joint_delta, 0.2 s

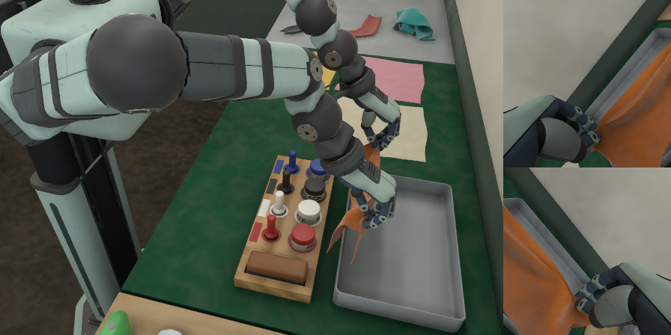R joints 123 23 53 101 53 11 -14, 567 -120 168, 0 -1 -100, 100 0 0, 0, tips 13 41 101, 18 48 106, 3 47 105, -10 42 102. L joints 136 1 32 101 33 1 6, 566 72 169, 0 0 -100, -100 -2 0, 0, tips 16 -39 102, 18 -50 106, 1 -48 105, -10 -42 102. Torso joints 738. Base. Camera 526 -623 681, -22 72 -66, 96 29 -1

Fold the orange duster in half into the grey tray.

R483499490503487521502500t505529479i499476488m501489494r500500500 L478493495496496519505500t502470480i498526487m503512494r500500500 B500500500
